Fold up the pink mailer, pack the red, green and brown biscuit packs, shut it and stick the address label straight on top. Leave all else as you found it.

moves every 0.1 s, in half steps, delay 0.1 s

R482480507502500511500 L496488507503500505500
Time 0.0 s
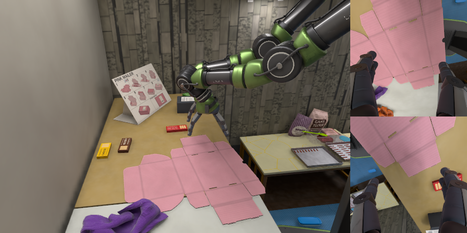C526 R530631512503600500402503519126t500425646i512574647m488574647e596545500 L529622463504600497598496481126t500575645i512426647m488426647e581540419

R464468505501496516500 L479476512510502510500
R465468503498490522500 L470476508517508516500
R467470500494478527500 L461480500526516522500
R464468497492468537500 L448482496533526529500
R458468498491460543500 L434480493538534534500
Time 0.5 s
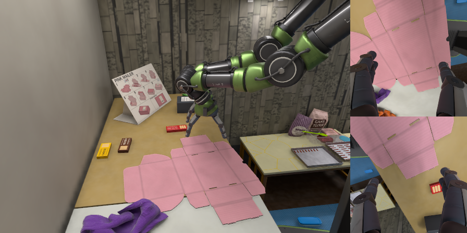C526 R528630512497600497401498512126t500425646i512574647m488574647e598547500 L525622462500600505597501476126t500575645i512426647m488426647e582542416

R456466497491456545500 L427474487539538539500
R462464496492454541500 L435472481537542540500
R473464494494452538500 L442472472531544539500
R487468491497450534500 L457474463527546540500
R498470491500448533500 L464474454521548539500
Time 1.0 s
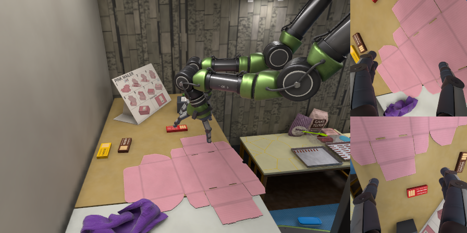C526 R519623510471595486407469482126t500425646i512574647m488574647e607553498 L511617459480592533582534455126t500575645i512426647m488426647e587549407

R512476490500446529500 L481480443517552538500
R524484491501444525500 L493488433509554535500
R535490489502442519500 L505498424504558531500
R545496489505440515500 L517504418498558528500
R551498490507440514500 L526508413495560525500
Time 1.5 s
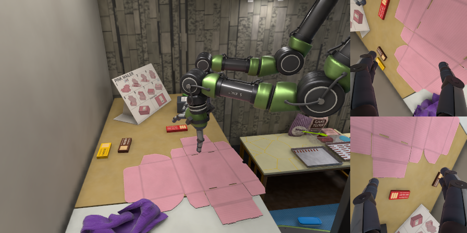C526 R521619508463589474425455452126t500425646i512574647m488574647e618559496 L507613449474583549554555436126t500575645i512426647m488426647e596557397

R557500493510440512500 L535510409491560525500
R560498496510440510500 L542510404487560522500
R564496499513442509500 L547508401483560521500
R565494501515442507500 L551508398478560518500
R567494503515442505500 L556506395474560515500
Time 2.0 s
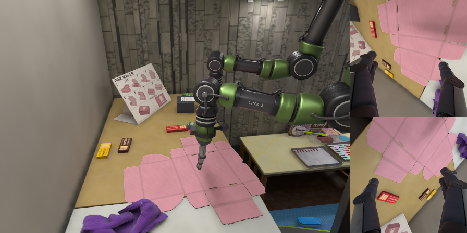C526 R533618506469588465459454421126t500425646i512574647m488574647e631563494 L514615428483583554509556417126t500575645i512426647m488426647e608562388

R568492506518442504500 L559504392473558513500
R569490510520442502500 L563502390469558510500
R565490511520448502500 L559500400470550508500
R555492511516456499500 L552498417473542505500
R539496510512470500500 L536498442481528504500
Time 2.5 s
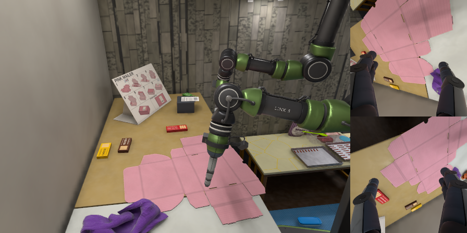C526 R546616507481592467494465406126t500425646i512574647m488574647e643566491 L525616405495591541470538412126t500575645i512426647m488426647e621565383

R523498507506484499500 L520500469489516502500
hold
hold
hold
hold
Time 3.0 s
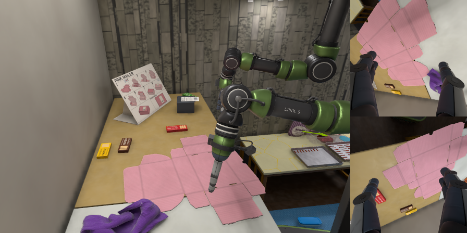C526 R550615508485594469503469405126t500425646i512574647m488574647e647566490 L528616400498593536462532414126t500575645i512426647m488426647e626566381

hold
hold
R505502503 L507500504
R507504504
L507502504
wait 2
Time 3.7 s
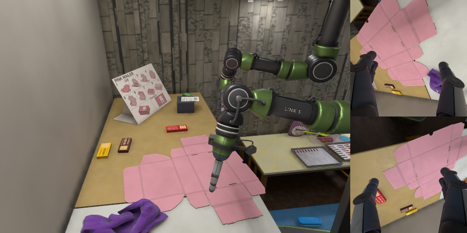C526 R550615508485594469503469405126t500425646i512574647m488574647e648566490 L529615400498593536462532413126t500575645i512426647m488426647e626566381

hold
B500498503
B502489514
L504500503 B505476530
B510464547
B513455560
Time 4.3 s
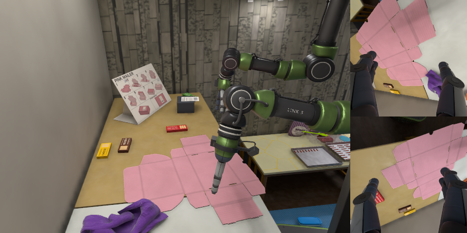C526 R548615507486594469506469405126t500425646i512574647m488574647e646566494 L530616398497593536464533413126t500575645i512426647m488426647e629566385

B516450567
B516451566
B514456560
B511465548
B507477532
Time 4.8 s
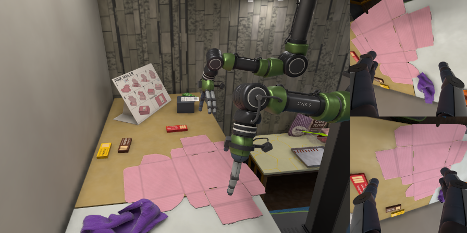C526 R529616507494594465528468409126t500425646i512574647m488574647e629566514 L538615397489594534486532406126t500575645i512426647m488426647e637566403

B503491514
hold
hold
hold
hold
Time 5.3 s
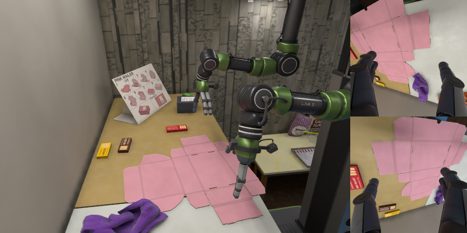C526 R525615504496594466534469411126t500425646i512574647m488574647e624566518 L540615394487593533491532406126t500575645i512426647m488426647e639566408

hold
R501500504 L501498504 B500500500
hold
R506498499
hold
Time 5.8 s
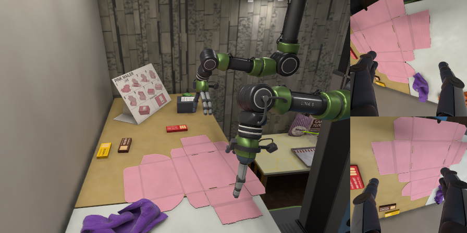C526 R525615504496594465533469411126t500425646i512574647m488574647e624566518 L539615395487593533491532406126t500575645i512426647m488426647e639566408

hold
hold
hold
hold
hold
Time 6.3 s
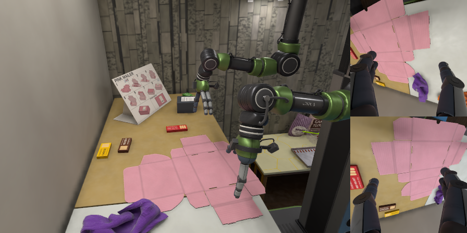C526 R525615504496594465533469411126t500425646i512574647m488574647e624566518 L540615394487593533491532406126t500575645i512426647m488426647e639566408

L504502501
hold
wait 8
R504512501e456506495 L504512501e456506493
R504528501e456522495 L504528501e456522493
R504548501e456538495 L504548501e456538493
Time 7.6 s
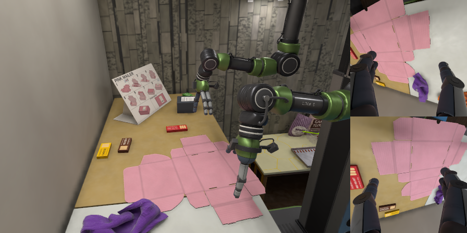C526 R525615504496594465533469411126t500425646i512574647m488574647e624566518 L540615394487593533491532406126t500575645i512426647m488426647e639566408

R502562500e458548496 L502562500e458548494
R502568500e458552496 L502568500e458552494
R502564500e458552496 L502564500e458552494
R502550500e458552496 L504550501e458552494
Re458538496 L504530501e458538494
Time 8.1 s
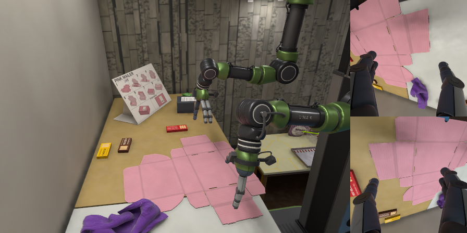C526 R525627504496594465533469411126t500425646i512574647m488574647e624576518 L540627395487593533491532406126t500575645i512426647m488426647e639576408

hold
hold
hold
hold
R495510497502500498500t500508500i500492500m500492500 L495510503498498498500t500492500i500509500m500509500
R483516492503502496500t500512500i500488500m500488500 L485516505496494497500t500488500i500512500m500512500
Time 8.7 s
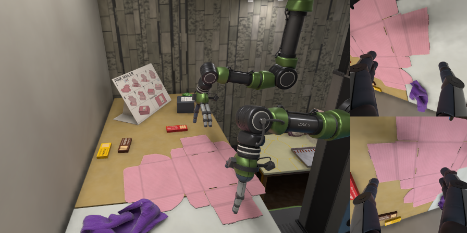C526 R525630504496594465533469411126t500425646i512574647m488574647e624581518 L540630395487593533491532406126t500575645i512426647m488426647e639581408

R466526487505504495500t500511500i500489500m500489500 L471526510495490495500t500489500i500511500m500511500
R451534482507504495500t500510499i500490499m500490499 L462534515495484493500t500489499i500511499m500511499
R443540478509504494500t500511500i500489500m500489500 L455540519494482491500t500489500i500511500m500511500
R439542477509504494500t500511500i500489500m500489500 L453542519494482489500t500489500i500511500m500511500
R441540478509506494500t500512500i500488500m500488500 L453542519494482489500t500488500i500512500m500512500
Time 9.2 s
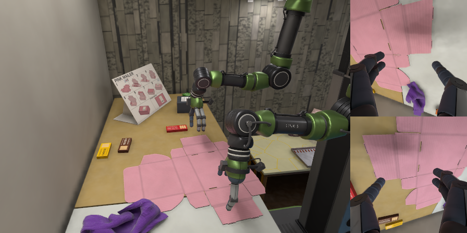C526 R519634502498595468531471410102t500440646i512558647m488558647e615580516 L535634396488595530498530405101t500560646i512442647m488442647e631580407

R441540478509506494500t500511498i500489497m500489497 L453542519494482491500t500489497i500512496m500512496
R442540476509506494500t500511494i500489493m500489493 L455542521492482490500t500489493i500512492m500512492
R441540478509504494500t500512487i500487486m500487486 L455542519492482490500t500487487i500513485m500513485
R443540478509504494500t500512486i500488487m500488487 L457544520494484491500t500487486i500512487m500512487
R447542479509504494500t500511490i500489491m500489491 L462548517494486491500t500488490i500511492m500511492
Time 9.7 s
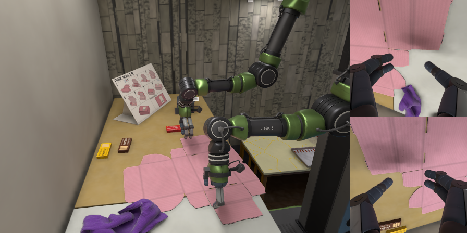C526 R505643497502597475526476407061t500460640i512538640m488538640e598575512 L524644401492597524514525404059t500540639i512463639m488463639e617577408

R453544482507504497500t500511495i500490496m500490496 L472554515495488493500t500489495i500510497m500510497
R458542483504502503500t500510498i500491499m500491499 L483558511t500491499i500512500m500512500
R472538488501502506500t500506499i500494499m500494499 L495554505t500498499i500502499m500502499
R480528490t500506500i500495500m500495500 L499544504t500492497i500506498m500506498
R479510492t500503500i500498500m500498500 L500530502t500495500i500503500m500503500
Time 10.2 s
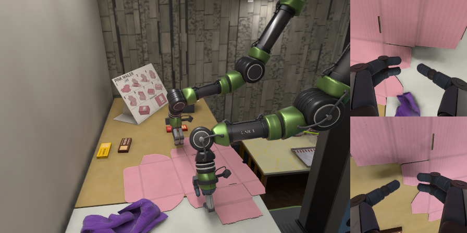C526 R496654493506598480523479405030t500476630i512523631m488523631e583568507 L517655403496598520522521405028t500524629i512479631m488479631e605572409

R475494491498500512500t500505498i500496499m500496499 L499520504499500504500t500496501
R469484490t500503500i500497500m500497500 L493510503t500499500i500502500m500502500
R466476489t500505497i500496498m500496498 L491506502t500491495i500508497m500508497
R466470489t500509496i500492497m500492497 Lt500499500i500501500m500501500
R464466489497500516500t500497503i500500501m500500501 Lt500501502i500499501m500499501
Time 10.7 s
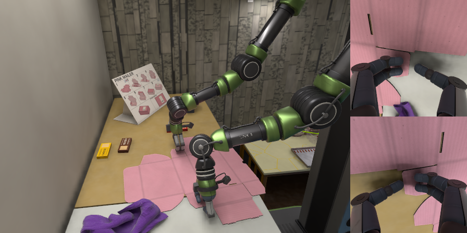C526 R498661493508598480522479405017t500484626i512518630m488518630e579565506 L518661404496598520523521405018t500518628i512483630m488483630e602571409

Rt500494506 L492490500
Rt500491507 Lt500505504
Rt500490508i500504503m500503504 Lt500505504
Rt500489509i500505503m500504504 Lt500506504
Rt500488509 Lt500507504
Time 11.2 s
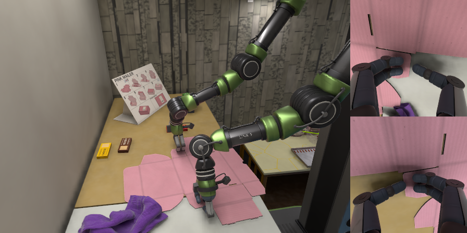C526 R498662493508598481522480405012t500487625i512516629m488516629e578564506 L518661404496598520523520405016t500516627i512482631m488482631e602571409

Rt500486509i500505502m500505504
Rt500485509i500504502 Lt500508504
Rt500484510m500505504
Rt500483510m500506504 L492496498t500508504
R457466489t500481510 L492498500
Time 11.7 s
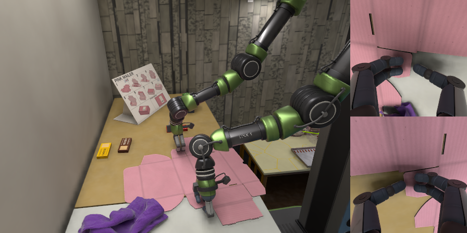C526 R498662493508598481523480405015t500486626i512519631m488517630e578564506 L518661404496598520523520405018t500517628i512482631m488482631e602571409

Rt500480510i500501501 Lt500508505
Rt500479511i500500501 L492498500t500509505
Rt500478511m500506503 Lt500510505
R457468489t500477511i500499500 Lt500510506
Lt500511506
Rt500476511i500498500m500505503
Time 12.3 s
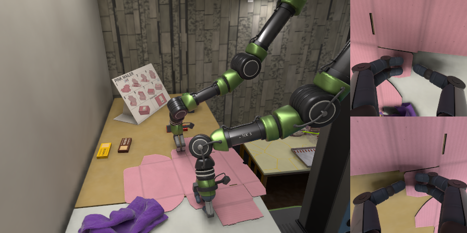C526 R498662493508598482523480405017t500486626i512520631m488519631e577564505 L518661404496598520523520405017t500517628i512482631m488482631e601570409

R459468490 Lt500512506
R465466493t500475511 Lt500512507
R471466494i500498499
R467460491495502515500t500475510 L490496500t500513507
R462458488t500475510m500502502 Lt500514507
R458460487m500498499 L489494502
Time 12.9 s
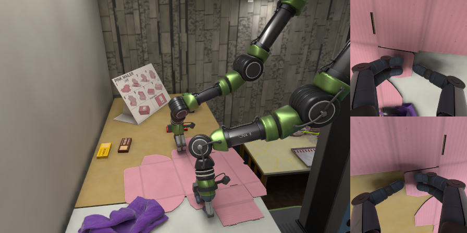C526 R499661493507598482523480405021t500482629i512518631m488523633e580566506 L518661404496598519523520405017t500517628i512482631m488482631e601570410

R457466491m500496498 L487494502t500515508
R455470493m500496497 L487492502
R455474493493502515500t500480507m500497498 Lt500516508
L487494502
Rt500480508
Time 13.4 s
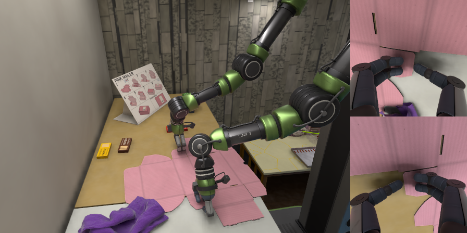C526 R499661492508598482522481404021t500480629i512518630m488519631e579565505 L518661404496598519523520405019t500518629i512482631m488482631e601570410

R457470491 Lt500515506
Rt500480509
R457470491
hold
R460470488 L490498500
R464472485t500481509 L491498504
R469474480 L490498508
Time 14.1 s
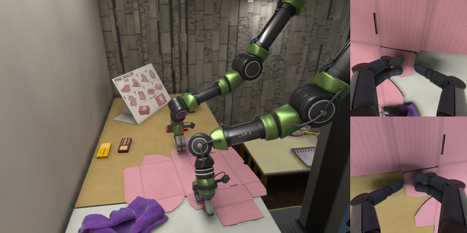C526 R499661492507598482522481404020t500481628i512518630m488518631e579565505 L518660404496598519523520405020t500519630i512482631m488482631e600570410

R474476476493500513500t500482509 L492498511501502504500
R479478473 L493500513t500512505
R483480472492500511500t500485509 L493500515
R483482474t500487509 L495500513t500509505
Rt500488509 Lt500506505
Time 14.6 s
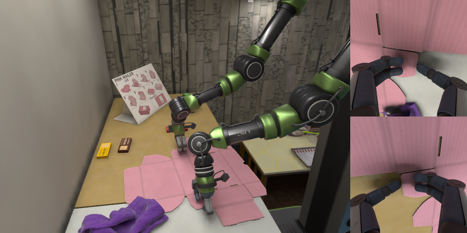C526 R500661491507598484522482404024t500477629i512518630m488518631e581566505 L517660406496598518522519404025t500524631i512482631m488482631e601570410

Rt500489509 Lt500504504
Rt500490509 Lt500502503
Rt500490509 Lt500500502
Rt500490509 Lt500499502
Rt500490509 Lt500498502
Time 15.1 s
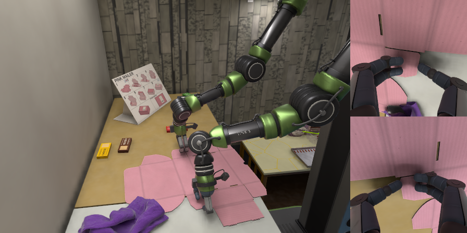C526 R502661491508598484522483404021t500480628i512518630m488518631e582567505 L517660406496598518522519404026t500526632i512482631m488482631e601570411

R459478481t500490509 L496504501t500497501
R455476483 L495502497t500497501
R450476486t500490509 L495502493t500497501
R447472487t500489510 L496500491504500503500t500498501
R445470489 L494498491
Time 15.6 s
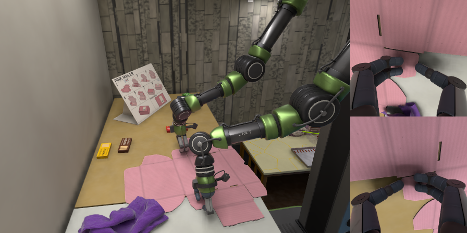C526 R502661492509598484522482404018t500483627i512518630m488518631e581566505 L518660406496598519522519404021t500520631i512482631m488482631e601571410

R445466489 L494496489t500500501
R445462489t500484511 L498494489t500501500
R447460489 L502492490
R447458487t500481511m500498501 L505494495t500500498
Rt500480511 L505496497500500500500
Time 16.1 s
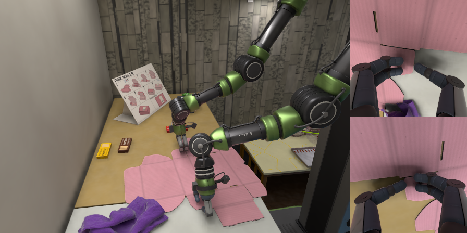C526 R502662493510598482521481404014t500487627i512518630m488519630e581566506 L517660403495598520522521405019t500519631i512482631m488482631e602571409

R447460487t500479510
Rt500479510
Rt500478510
Rt500477509
hold
Rt500476509 L498496502
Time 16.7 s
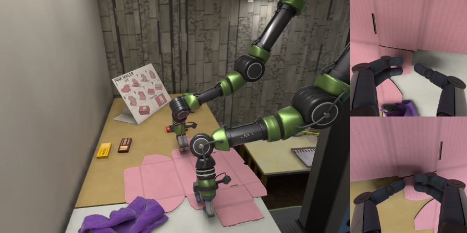C526 R502661492509598482521480404016t500485628i512518630m488518631e581567506 L518659403496598520522521405019t500519630i512482631m488482631e602571409

Rt500476509 L493496503
Rt500476509 L489496502
Rt500475509
hold
L498496502
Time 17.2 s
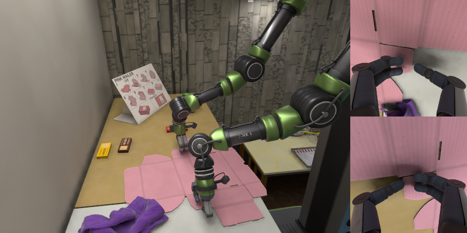C526 R502661492509598482521480404017t500483628i512518630m488518631e581567506 L517659403496598520522521405019t500519630i512482631m488482631e601570409

Rt500475508
hold
Rt500475508
R454466497t500475508
R464470499493500515500
R473472503t500477508
R483476505494502511500
R486476507t500480508
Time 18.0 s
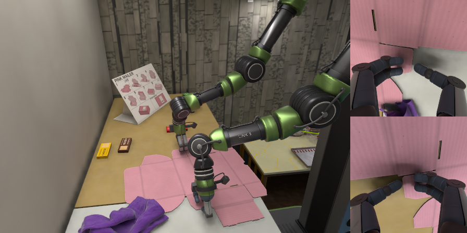C526 R501661492508598482522480404022t500478629i512518630m488518631e583568506 L517660403496598520522521405019t500519630i512482631m488482631e601570409

R488474508t500482507
R485474505496500509500t500484507
R481476502t500487506
Rt500490505
Rt500492504
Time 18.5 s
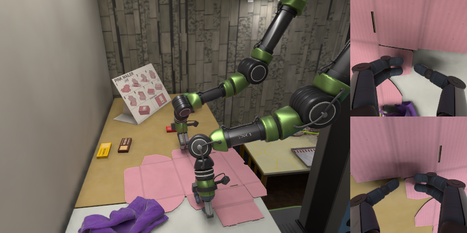C526 R503659493507598482522480404027t500473632i512518630m488518631e587570507 L517660403497598520522520405019t500519630i512482631m488482631e601571409

Rt500494503
Rt500496502
R478480498t500489501i500507500m500507500 L492488500
Rt500480500i500515501m500516501 L492486500
R478476498t500472505i500519508m500519507 L492482500
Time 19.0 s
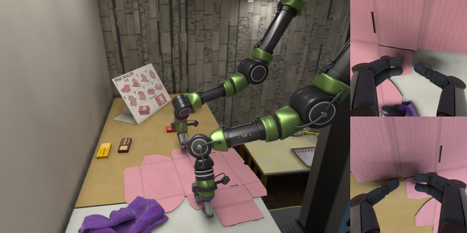C526 R503659494507598481522480404032t500471633i512521631m488521631e587570508 L517660403497598520522520405019t500519630i512482631m488482631e601571409

Rt500474506i500515508
R484478501t500478506m500508505 L494482501
R484480501m500503502
R481482502t500485503
Rt500488502
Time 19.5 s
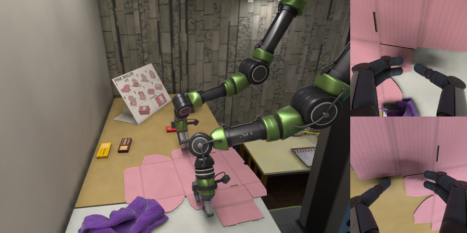C526 R503657493507598483522482404067t500454638i512538639m488538638e587570507 L517658402496598520522521405019t500519630i512482631m488482631e602571409

R481484502493500505500t500492502
R484482501t500495501
R485482501t500497501
R486482499t500499500 L498492502
R490482500t500503500
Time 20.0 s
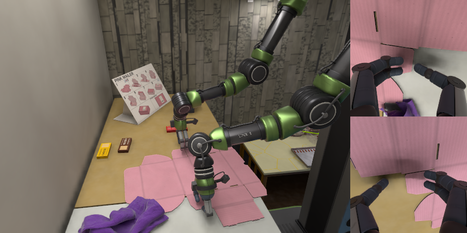C526 R502656494506598481522480404072t500449640i512538639m488538639e588571508 L517659403497598520522520405019t500519630i512482631m488482631e602571409

R494480501t500509498
Rt500510498
R494482499t500508498
hold
Rt500502499
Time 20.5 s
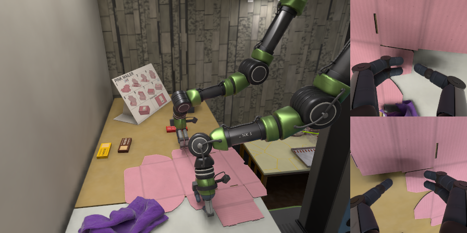C526 R502655494506598480522479405062t500459638i512538639m488538639e588571508 L518659403497598520522520405019t500519630i512482631m488482631e602571409

hold
Rt500501500 L492488500
Rt500502498i500498498m500498498
R494490499t500510492i500490492m500490492
R492490498t500512492i500488492m500488492 L492486498
R490490498t500511494i500490494m500489494
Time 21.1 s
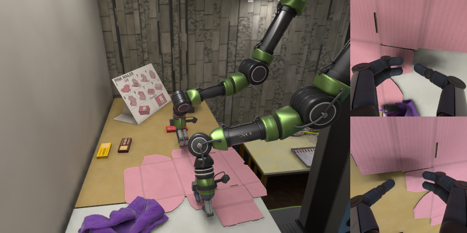C526 R501655494506598480522479405048t500467633i512532634m488532634e588571508 L517659403497598520522520405019t500519630i512482631m488482631e602571409

R490490498t500508498i500492498m500492498
R491490496
R489490496t500505500i500495500m500495500
Rt500505500i500495500m500495500 L494488499
R486488497499500506500t500503499i500498500m500498500
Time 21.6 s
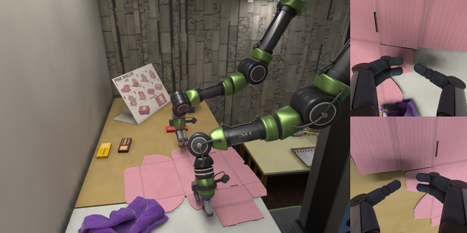C526 R501655494506598480522479405028t500477629i512522631m488522630e587570508 L517659403497598520522520405019t500519630i512482631m488482631e602571409

Rt500501500
R486486497t500503498i500497499m500498499 L492488498
R486486497t500500501i500499500m500499500
R487486495t500503499i500498499m500498499
R485486495t500499501i500500501m500500501
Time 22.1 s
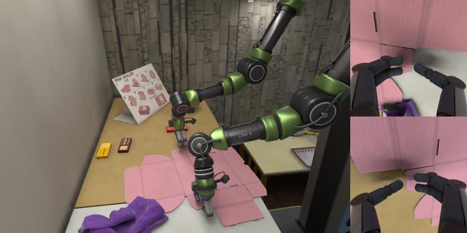C526 R500656494506598480522479405021t500481629i512518630m488519630e586570508 L517659402497598520522520405019t500519630i512482631m488482631e602571409

Rt500500501m500500501 L494488499
R484484497498500508500m500500501
hold
hold
hold
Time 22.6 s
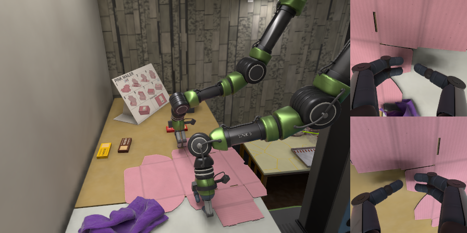C526 R499657494506598480522479405021t500481630i512518631m488518631e585569508 L517659402497598520522520405019t500519630i512482631m488482631e602571409

hold
hold
R487478495 L492486500
R483476494 L492486498
R481474492 L492484498
R479472492 L495484497
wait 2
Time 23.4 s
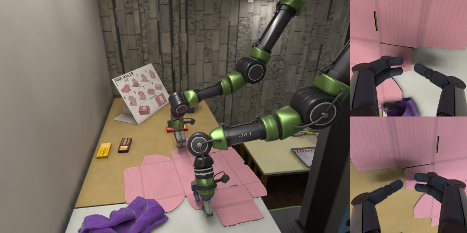C526 R499656493506598480522479405020t500481630i512518631m488518631e584569507 L517658402497598520522520405019t500519630i512482631m488482631e602571409

R484478497
L494488501
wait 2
R483484494498502510500 L496492501
R479488494 L495496503501500506500
R477494491498502512500 L497500505
R475494491498502512500 L497502505
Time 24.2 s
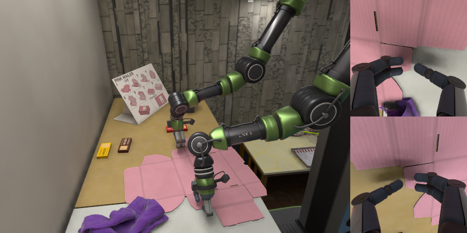C526 R498656493506598480521479405020t500481630i512518631m488518631e584568507 L517658402496598520522521405019t500519630i512482631m488482631e603571409

R477490491498500512500 L497500505499500506500
R475482493498500512500 L495498503
R475478493 L493496503
R473474492498500512500
L492492500
